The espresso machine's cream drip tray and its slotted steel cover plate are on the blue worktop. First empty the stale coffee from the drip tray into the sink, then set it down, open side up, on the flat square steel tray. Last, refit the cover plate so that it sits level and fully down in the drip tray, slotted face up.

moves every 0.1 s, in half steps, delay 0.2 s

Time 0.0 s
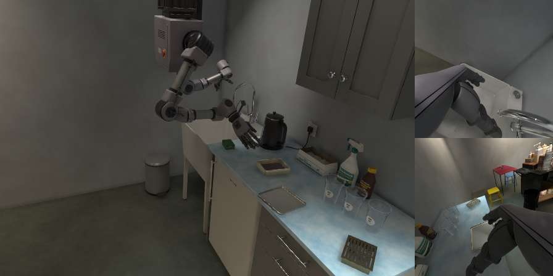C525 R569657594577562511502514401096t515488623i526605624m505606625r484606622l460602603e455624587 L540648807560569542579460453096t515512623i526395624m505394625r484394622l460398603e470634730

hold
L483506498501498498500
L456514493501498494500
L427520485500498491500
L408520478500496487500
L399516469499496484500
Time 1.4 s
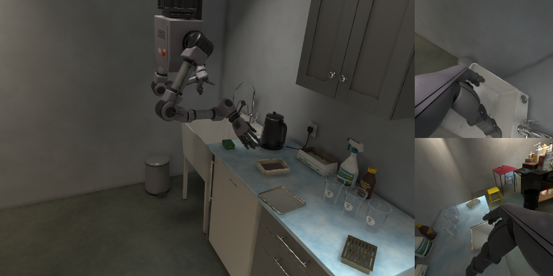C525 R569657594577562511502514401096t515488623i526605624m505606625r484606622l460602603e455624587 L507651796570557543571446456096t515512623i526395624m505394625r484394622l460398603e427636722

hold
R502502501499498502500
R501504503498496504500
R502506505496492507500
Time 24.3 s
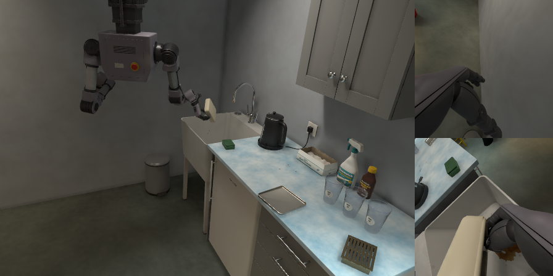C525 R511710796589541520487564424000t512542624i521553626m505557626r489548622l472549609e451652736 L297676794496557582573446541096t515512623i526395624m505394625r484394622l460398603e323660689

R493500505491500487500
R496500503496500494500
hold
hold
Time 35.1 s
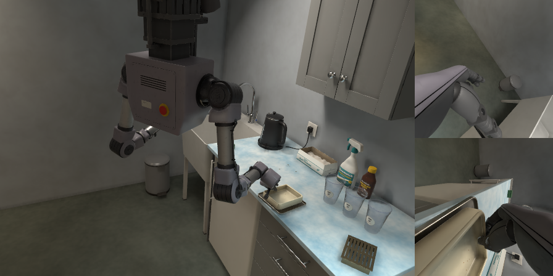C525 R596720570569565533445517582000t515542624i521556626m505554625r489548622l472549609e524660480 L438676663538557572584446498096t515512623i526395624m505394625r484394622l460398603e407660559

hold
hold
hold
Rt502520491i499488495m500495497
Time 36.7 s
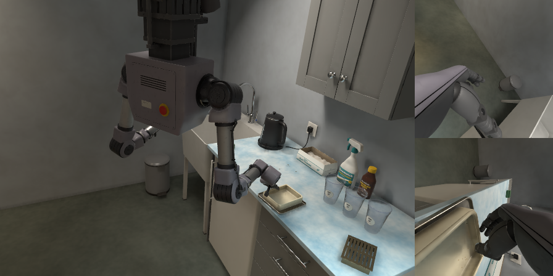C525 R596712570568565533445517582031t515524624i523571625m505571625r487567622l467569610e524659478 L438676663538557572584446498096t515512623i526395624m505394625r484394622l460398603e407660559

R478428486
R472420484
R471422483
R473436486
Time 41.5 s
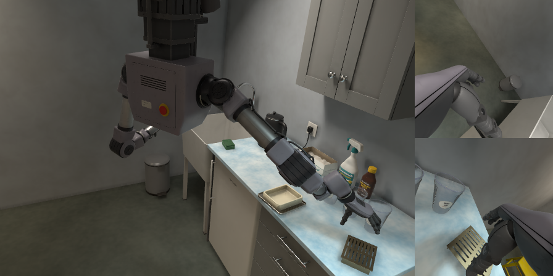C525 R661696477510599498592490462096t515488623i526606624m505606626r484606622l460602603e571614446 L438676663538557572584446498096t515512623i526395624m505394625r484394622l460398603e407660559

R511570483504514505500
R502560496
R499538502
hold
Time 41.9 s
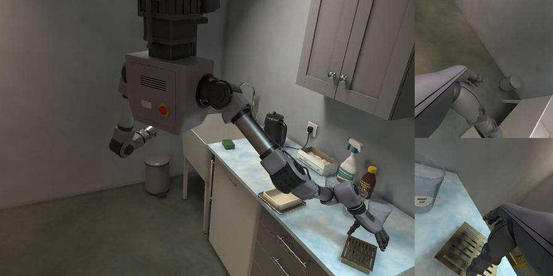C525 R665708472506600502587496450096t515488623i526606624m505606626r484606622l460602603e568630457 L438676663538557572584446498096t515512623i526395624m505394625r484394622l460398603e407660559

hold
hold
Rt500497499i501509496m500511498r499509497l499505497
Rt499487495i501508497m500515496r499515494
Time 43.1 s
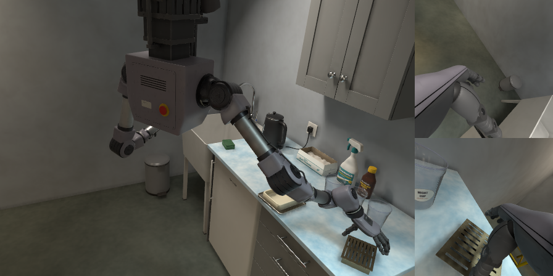C525 R665709472507600501587495451096t513472616i528622616m505627621r482623615l458612596e567631459 L438676663538557572584446498096t515512623i526395624m505394625r484394622l460398603e407660559

Rl499504496
hold
R498504499
R489522495500504500500l499504497
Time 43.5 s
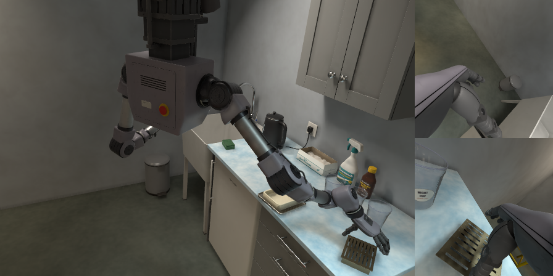C525 R665709472507600501587495451096t513472616i528621617m505627621r482623615l458613595e567631459 L438676663538557572584446498096t515512623i526395624m505394625r484394622l460398603e407660559

R481540493501506498500
R483548494l499503497
R492544498500502500500l500501499
R498540499
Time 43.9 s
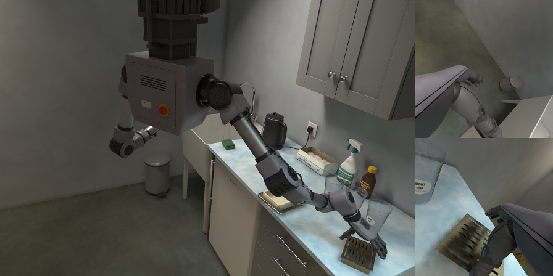C525 R662716471507600501585494448096t513472616i528621617m505627621r482623615l457616592e565636462 L438676663538557572584446498096t515512623i526395624m505394625r484394622l460398603e407660559

R499536502
R497524501
hold
R501500498i500502498
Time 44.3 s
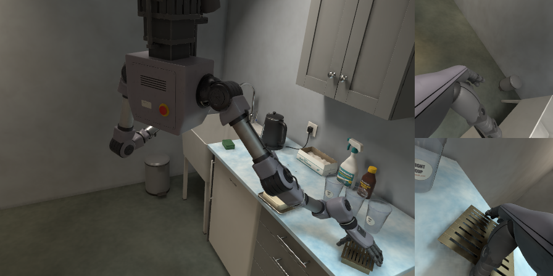C525 R661724471507600501585495448096t513472616i528621617m505627621r482623615l457617592e565640469 L438676663538557572584446498096t515512623i526395624m505394625r484394622l460398603e407660559

Ri500503498
Rt500499499i499494503m500491503r501492504
Rt501506503i500501499m500486505r501487506
Rt502515507i500503498m500486505r501487505
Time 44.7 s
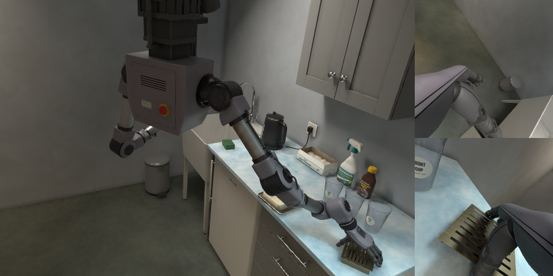C525 R662724471507600501585494448096t513472616i527620618m505624621r482621616l457617592e565640469 L438676663538557572584446498096t515512623i526395624m505394625r484394622l460398603e407660559

Rm500486504r501486504
Rt502516505i500498501m500486503r501489503
Rt502516504i499489505m500488501r501486503
Rt501517504i499489506m500486502r501486503
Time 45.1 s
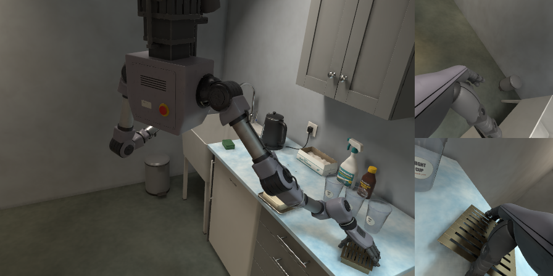C525 R662723471507600501585495448096t516483621i527617619m505605627r484607621l457617592e565640469 L438676663538557572584446498096t515512623i526395624m505394625r484394622l460398603e407660559

Rt500516504i499487506m500486501r501486503
R497502501502500501500i499487505m500486501r501486502
Ri499487504m500486500r501486502
Ri499487505m500486500r501486502
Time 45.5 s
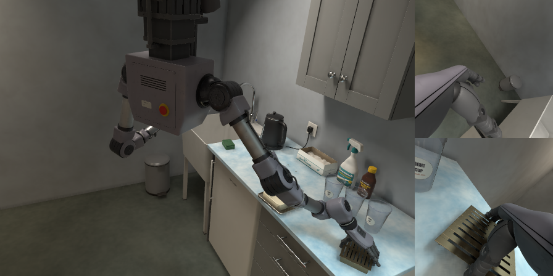C525 R662723471507600501585494448096t517481620i527611622m505599628r484601623l457617592e565640469 L438676663538557572584446498096t515512623i526395624m505394625r484394622l460398603e407660559

hold
hold
R500492500
R500476500
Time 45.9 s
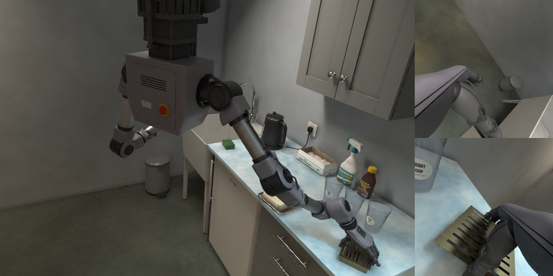C525 R662723471507600501585494448096t519481620i526611622m505597627r484600623l457617592e564640468 L438676663538557572584446498096t515512623i526395624m505394625r484394622l460398603e407660559

R501454498
R503436499
R503426499
R501424498
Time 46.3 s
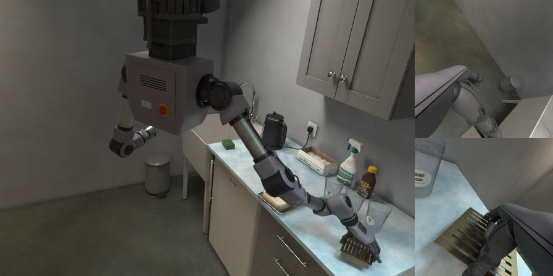C525 R662713471507600501585495448096t519481620i526610623m505597627r484600623l457617592e565634460 L438676663538557572584446498096t515512623i526395624m505394625r484394622l460398603e407660559

R500438500
R500456500
R501476503
hold
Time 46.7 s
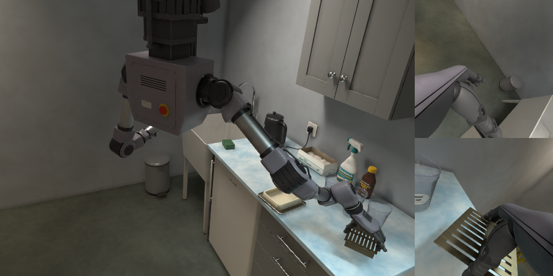C525 R662702471507600501585495448096t519481620i526610623m505597627r484600623l457617592e569621450 L438676663538557572584446498096t515512623i526395624m505394625r484394622l460398603e407660559

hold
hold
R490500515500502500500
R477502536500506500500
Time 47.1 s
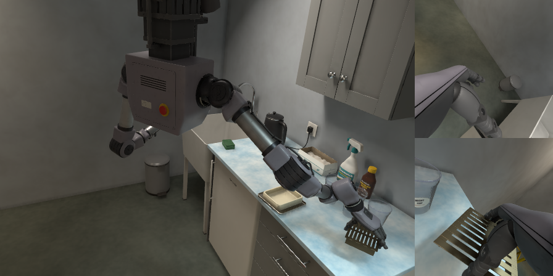C525 R662701471507600501585495448096t519481620i526610623m505597627r484600623l457617592e570620449 L438676663538557572584446498096t515512623i526395624m505394625r484394622l460398603e407660559

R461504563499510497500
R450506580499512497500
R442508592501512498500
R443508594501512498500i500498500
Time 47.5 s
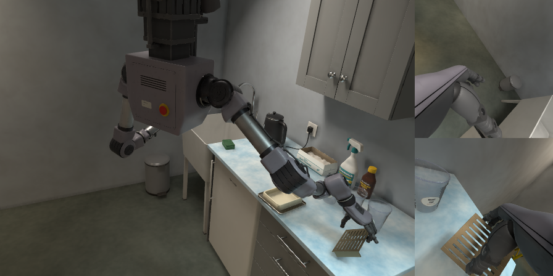C525 R654701482508600501582493443079t517498624i525599626m505586628r486588625l457617592e566626452 L438676663538557572584446498096t515512623i526395624m505394625r484394622l460398603e407660559

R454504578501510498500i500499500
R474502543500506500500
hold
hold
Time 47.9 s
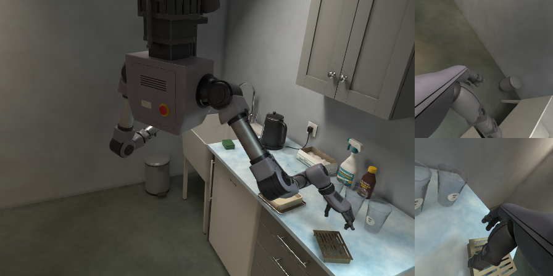C525 R645702498510600500577493437076t517500625i525597627m505585628r486588625l457617592e559639460 L437676663538557573584446498096t515512623i526395624m505394625r484394622l460398603e407660559

R500500500500500500500t499489499i501511497m500509499r499509498
Rt498484497i501513496m500514500r499514498
Rt497479493i501511496m500514500r499514498
Rt498483492i501507497m500514498r499514497
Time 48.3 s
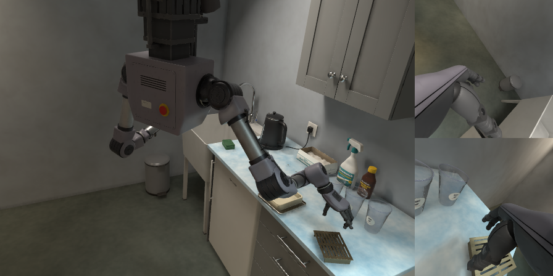C525 R645702497510600500577493437096t515487623i526608623m505596627r485598623l457617592e559639460 L438676663538557572584446498096t515512623i526395624m505394625r484394622l460398603e407660559

Ri501506497m500514497r499514496
Ri501506497m500514497r499513495
Ri501506497m500514496r499512495
Rm500512496r499509496
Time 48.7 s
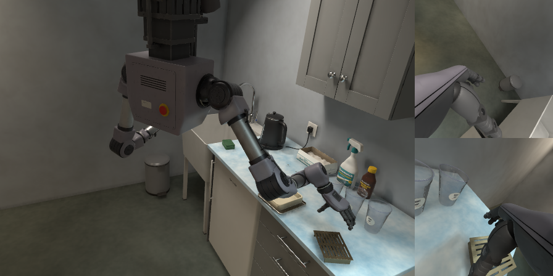C525 R645702497510600500577493437096t513473616i527613621m505611625r483614619l457617592e559639460 L438676663538557572584446498096t515512623i526395624m505394625r484394622l460398603e407660559

Ri501506497m500509497
Rt500499500i501506497m500506499
Rm500504499
Rt500499500
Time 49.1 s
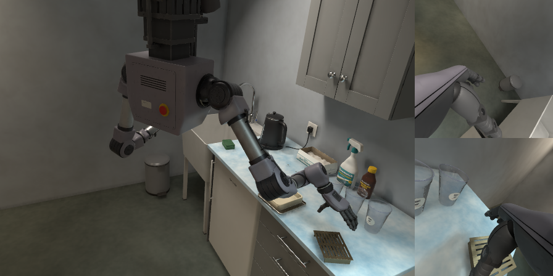C525 R645702497510600500577493437096t513474617i527620618m505625621r482622615l457617592e559639460 L438676663538557572584446498096t515512623i526395624m505394625r484394622l460398603e407660559

R498500499500498500500t500498499
R496504491500490500500
R491508482500480500500
R488514471499472502500
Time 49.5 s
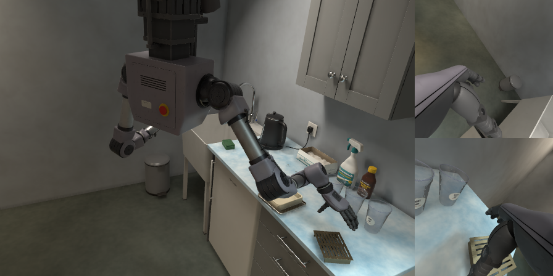C525 R645703497510600500579493439096t514474617i528622616m505627620r482623615l457617592e559638458 L438676663538557572584446498096t515512623i526395624m505394625r484394622l460398603e407660559

R484516465499466502500
R484516465501462503500
R484516465502460501500
R484518465500462500500
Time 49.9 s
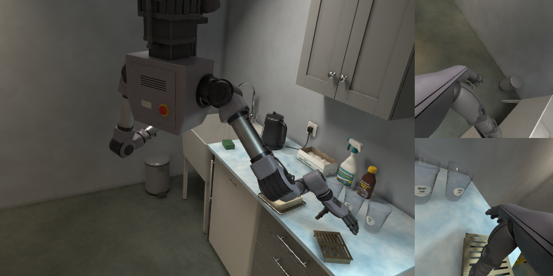C525 R641706489508600502593494463096t514474617i528622616m505627620r482623615l457617592e559628447 L438676663538557572584446498096t515512623i526395624m505394625r484394622l460398603e407660559

R483518462499462502500
R484516465499464502500
R487518469502466501500
R488526476502474501500
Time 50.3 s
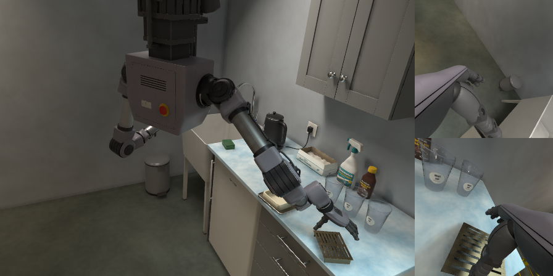C525 R638709483506600503599494487096t514474617i528622616m505627620r482623615l457617592e560617439 L438676663539557572584446498096t515512623i526395624m505394625r484394622l460398603e407660559

R492534485500484500500
R496540494500492500500
R500542500
R500540500
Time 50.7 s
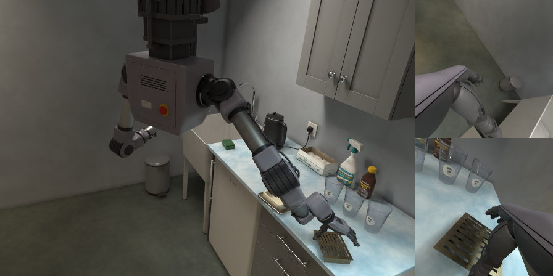C525 R636716479505600505600495501096t514474617i528622616m505627620r482623615l457617592e556621439 L438676663538557572584446498096t515512623i526395624m505394625r484394622l460398603e407660559

R499536502
R500522500
hold
hold
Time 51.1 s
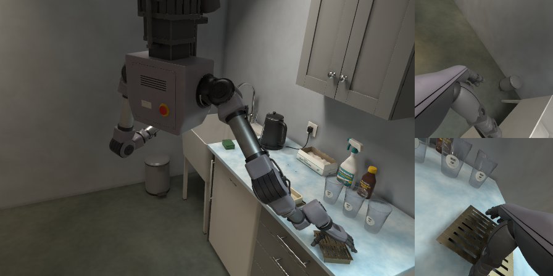C525 R636724479505600505600495501096t514473617i528622616m505627620r482623615l457617592e551630443 L438676663538557572584446498096t515512623i526395624m505394625r484394622l460398603e407660559

R500500500
Rt500504502i499493504m500490503r501492504
Rt501514506i499487506m500486505r501487506
Rt502517507i499487506m500486505r501487505
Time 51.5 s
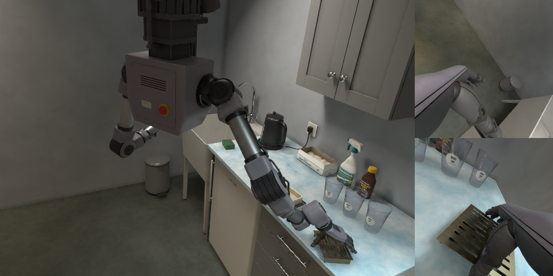C525 R636724479505600505600495501096t514474617i528621617m505624621r482621616l457617592e551630444 L438676663538557572584446498096t515512623i526395624m505394625r484394622l460398603e407660559

Rt502519506i500498502m500486504r501486504
Rt501518505i499487505m500486503r501488503
Rt500518504m500488502r501486503
Rt499516503m500486502r501486503
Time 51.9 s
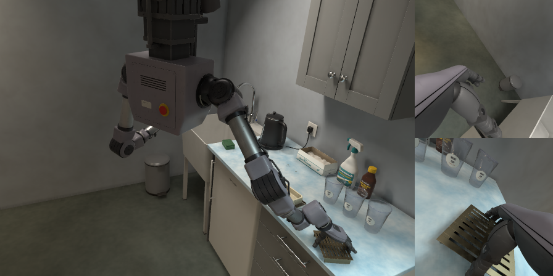C525 R636723479505600505600495501096t515484621i527613621m505605627r484607621l457617592e551630443 L438676663538557572584446498096t515512623i526395624m505394625r484394622l460398603e407660559

Rt499515503m500486501r501486503
Ri499491503m500486501r501486502
Rt498517504i499493502m500486500r501486502
Rm500486500
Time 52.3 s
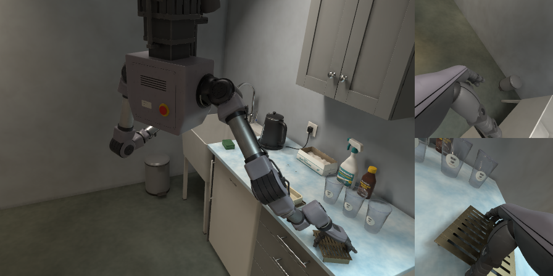C525 R637723479506600505600494501096t516483620i526610622m505600627r484603622l457617592e551630444 L438676663538557572584446498096t515512623i526395624m505394625r484394622l460398603e407660559

hold
hold
R500490500
R500476500r501489502
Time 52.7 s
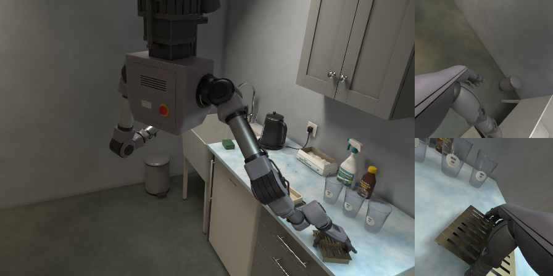C525 R636723479506600505600494501096t516483620i526610622m505599627r484602622l457617592e551630444 L438676663538557572584446498096t515512623i526395624m505394625r484394622l460398603e407660559

R505460507
R510448516
R514446530r501488502
R517448538t497513503m500490501
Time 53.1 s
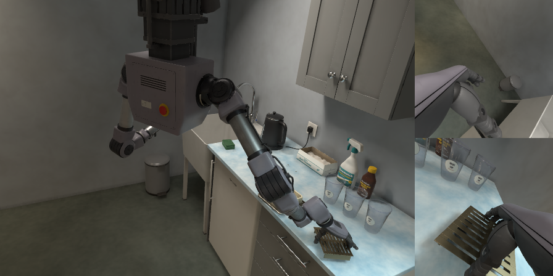C525 R637716481506600505600494501096t516484621i526610622m505599627r484603622l457617592e556622440 L438676663538557572584446498096t515512623i526395624m505394625r484394622l460398603e407660559

R516458535
R512470524
R507484513
hold
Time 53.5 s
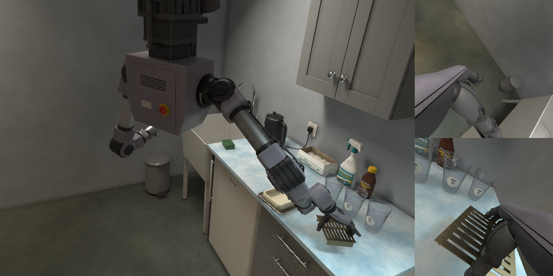C525 R640707488506600505600494501096t516483620i526610622m505600627r484603622l457617592e562615439 L438676663538557572584446498096t515512623i526395624m505394625r484394622l460398603e407660559

hold
hold
hold
R496500512500504500500
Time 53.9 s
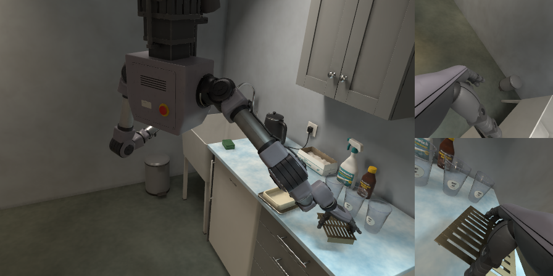C525 R640706488505600505600495501096t516483621i526610622m505600627r484603622l457617592e563614439 L438676663538557572584446498096t515512623i526395624m505394625r484394622l460398603e407660559

R491500527500510500500
R485498546500518500500
R481498560500524500500
R475498575500528500500
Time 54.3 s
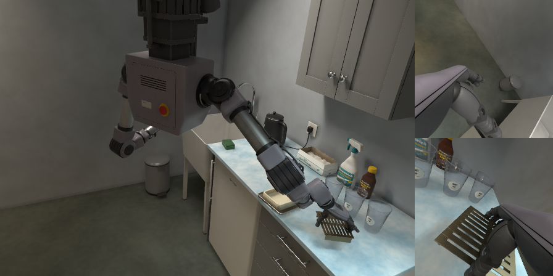C525 R638706495506600504599494491096t516483621i526610622m505600627r484603622l457617592e560620441 L438676663538557572584446498096t515512623i526395624m505394625r484394622l460398603e407660559

R471500584500530500500
R470500586500532500500
R469500587498532499500
R466500584498532499500
